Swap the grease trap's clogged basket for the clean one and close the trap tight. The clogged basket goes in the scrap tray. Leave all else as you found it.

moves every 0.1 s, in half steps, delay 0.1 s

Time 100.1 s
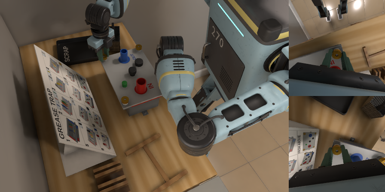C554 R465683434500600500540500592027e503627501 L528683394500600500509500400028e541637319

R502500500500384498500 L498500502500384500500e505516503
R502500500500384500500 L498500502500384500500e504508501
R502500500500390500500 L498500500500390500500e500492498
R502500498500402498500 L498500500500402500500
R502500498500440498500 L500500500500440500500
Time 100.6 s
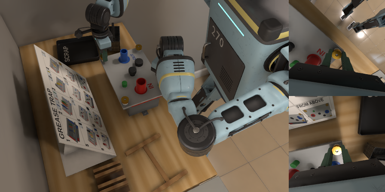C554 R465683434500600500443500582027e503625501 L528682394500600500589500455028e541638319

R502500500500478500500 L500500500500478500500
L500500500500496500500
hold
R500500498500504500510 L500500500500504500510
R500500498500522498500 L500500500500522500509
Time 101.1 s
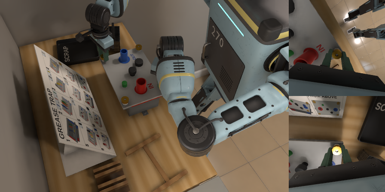C554 R465683434500600500436500576031e503625501 L528682394500600500593500463030e541639319

R500500500500548500500 L500500500500546500500e496484499
R500500502500580500500 L500500500500580500500
R500500502500606500500e500502502 L500500500500606500500
R500500500500618500500 L500500500500618500500
R500500500500620500500 L500500500500620500500
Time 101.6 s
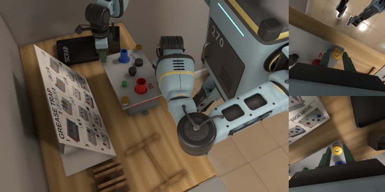C554 R465683433500600500507500600037e503627501 L528682394500600500542500409037e540634319

R500500500500620500500 L500500500500620500500
R500500500502620500500e500504498 L500500500500620500500e496476499
R500500500502620500500 L500500500500620500500
R500500500500620500500 L500500500500620500500
R500502500500620500500 L500500500500618500500
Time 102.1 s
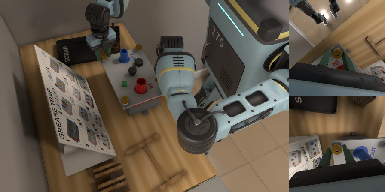C554 R465683433500600500593500538037e504629501 L528683394500600500436500423037e539629318

R500500500500620500500e500504500 L500500500500618500500
R500500500500620500500 L500500500500620500500
R500500500500618500500 L500500498500620500500e498480500
R500500500500620500500 L500500500500622500500
R500500500500620500500 L500500500500620500500
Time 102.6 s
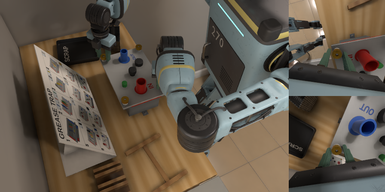C554 R465683434499600500575501434037e504631500 L528682394500600500403500523037e538624318

R502502500500620498500 L500502500500620500500
R500500500500620498500e500506498 L500500500500620500500
R498498500502620500500 L500500500500620500500
R500500500502620500500 L500500500500620500500e498482500
R502502500500620500500 L500500500500620500500
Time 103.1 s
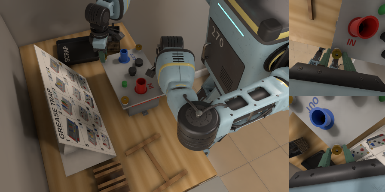C554 R465683433500600500474501404037e504634500 L528683394500600500477500597037e538621318

R500500500500620500500 L500500500500620500500
R500500500500620500500 L500500500500618500500
R500500500500620500500e502508498 L500498500500620500500
R500500500502616500500 L500500500500616500500
R500500502502602500500 L500500500500604500500
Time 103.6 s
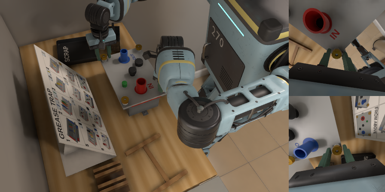C554 R465683434500600500402500480037e505637499 L528682394500600500576500565037e538618319

R500502500500564500500 L500500500502564500500
L500500500502524500500
hold
R502500500500500500500
hold
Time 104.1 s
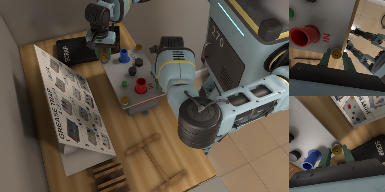C554 R465683433500600500400500508037e505638499 L528683394500600501592500540037e538618318

R500500500
R500500500500496500486 L500500500500496500486
R500500500500478500500 L500500500500478500500
R500500500500454500500 L500500500500452500500e498496502
R500500500500420500500 L500500500500420500500
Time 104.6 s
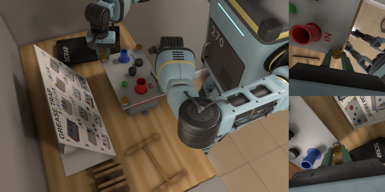C554 R465683434500600500400500491027e505638499 L528683394500600501583500556029e538618318

R500500500500394500500e497484505 L500500500500394500500
R500500500500382500495 L500500500500382500493
R500500500500380500500 L500500502500380500504
R500500500500380500500 L500500502500380500500
R500500500498380500500e497484505 L500498502500380500500e500508502
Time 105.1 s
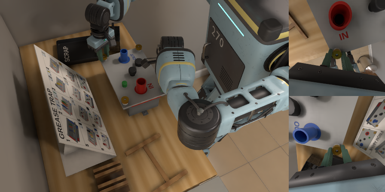C554 R465683434500600500458500409027e504635500 L528683394499600500493500600029e538621318

R500500500498380500500 L500498502500380500500
R500500500498380500500 L500498502500380500500
R500500500498380500500 L500498502500380500500
R500500500498380498500 L500498502500380500500e500508500
R500500500498380498500e498486502 L500498502500380500500
